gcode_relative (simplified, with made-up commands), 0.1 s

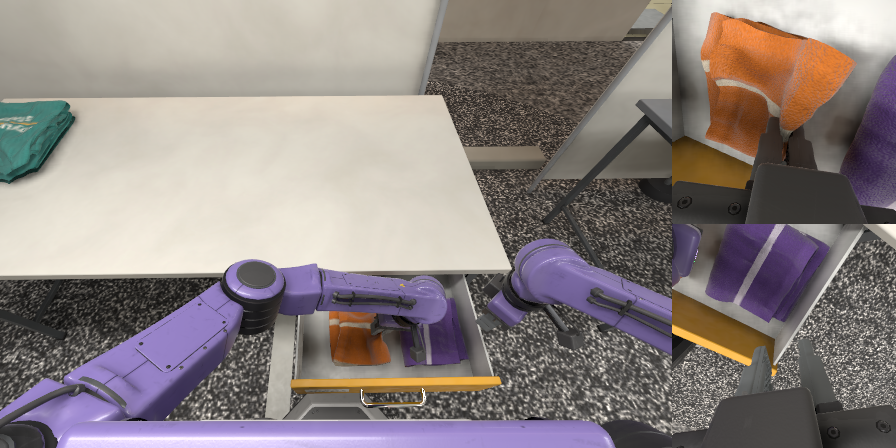R 314 -313 861, 0 0 -100, 65 -76 0, 29. L 337 -107 697, -1 34 -94, 1 -94 -34, 9. Base. Head 0 54. Camera 123 0 1453, 58 0 -81, 0 -100 0

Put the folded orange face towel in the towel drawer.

T2 G91 G1 X0.2 Y2.7 Z-4.2 A0.0 B0.0 C0.0 S6.2
